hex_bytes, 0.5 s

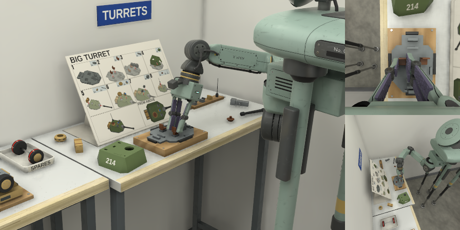R 24 550 1399, -24 94 -25, -73 0 69, 17. Base. Camera 612, 1 34 94, 100 -2 0

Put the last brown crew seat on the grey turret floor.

7F67EE812800800800EB3800800800
